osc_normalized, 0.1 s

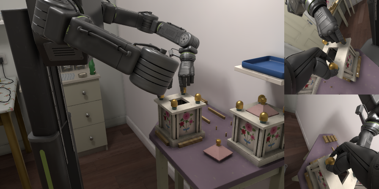R 346 53 176, -1 -3 -100, 54 84 -3, 9, tips 10 25 103, 14 57 105, 5 37 58, -8 33 51, -18 33 46. L 440 103 177, 1 2 -100, 22 97 2, 9, tips 14 -26 104, 13 -58 105, 6 -37 58, -8 -34 52, -18 -33 47. Base. Camera 352 -877 555, -8 92 -37, 100 6 -6

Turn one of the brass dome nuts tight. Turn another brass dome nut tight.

[-0.002, 0.000, -0.003, -0.004, 0.004, 0.302, 0.71, 0.000, 0.000, 0.000, -0.002, 0.008, 0.001, 0.000, 0.000, 0.000, 0.000, 0.000, 0.000, 0.000, 0.000, 0.000, 0.001, 0.003, -0.006, 0.003, 0.012, 0.295, 0.73, 0.004, 0.011, 0.000, 0.001, -0.013, 0.000, 0.000, 0.000, 0.000, 0.000, 0.000, 0.000, 0.000, 0.000, 0.000, 0.000, 0.000, 0.000]
